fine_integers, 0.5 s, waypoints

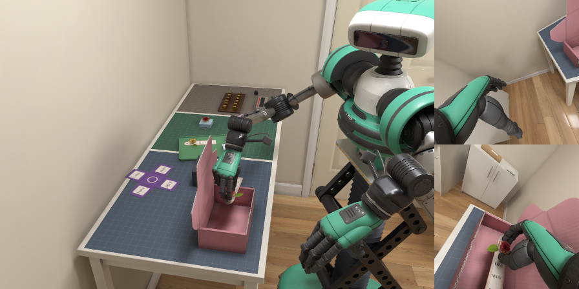R 486 22 140, 2 1 -100, 55 84 2, 26, tips 15 27 124, 24 69 125, 6 68 125, -10 42 56, -22 42 51. L 359 476 316, 0 0 -100, -100 0 0, 96, tips 15 12 123, 21 -106 124, 4 -106 125, -13 -107 122, -28 -104 102. Base. Camera 652 959 888, -11 -85 -51, -99 14 -2
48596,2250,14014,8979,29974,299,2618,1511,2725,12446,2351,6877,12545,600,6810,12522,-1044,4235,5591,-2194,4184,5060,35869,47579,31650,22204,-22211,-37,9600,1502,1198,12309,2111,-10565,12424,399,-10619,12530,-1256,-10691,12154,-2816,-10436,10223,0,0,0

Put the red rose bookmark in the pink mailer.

51856,7476,13816,6823,30506,401,1132,1615,3611,12264,2369,6512,12457,597,6294,12339,-1066,4258,5567,-2154,4183,5054,35860,47575,31649,22199,-22209,-20,9600,1502,1198,12309,2111,-10565,12424,399,-10619,12530,-1257,-10691,12154,-2817,-10436,10223,-18,-6,0
